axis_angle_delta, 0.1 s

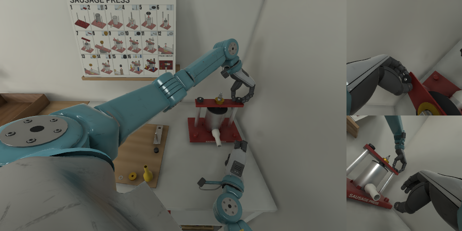R 497 130 84, 77 34 -54, 55 6 83, 40, tips 15 19 124, 21 74 125, 4 74 125. L 662 236 194, 0 0 -100, -65 76 0, 22, tips 15 -29 124, 23 -67 125, 6 -65 125. Base. Head 47 42. Camera 110 62 554, 50 54 -67, 74 -68 0

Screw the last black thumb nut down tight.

right position: 0.0 0.0 0.0; gripper: 4.0; thumb: 0.0 0.0 0.0; middle: 0.0 0.0 0.0
left position: -0.1 -0.1 0.1; rotation: -0.01 0.00 -1.00 9.9; gripper: 0.7; thumb: 0.1 -0.9 -0.3; index: 0.0 0.4 -0.1; middle: 0.0 0.5 -0.2
base: 0.0 0.0 0.0
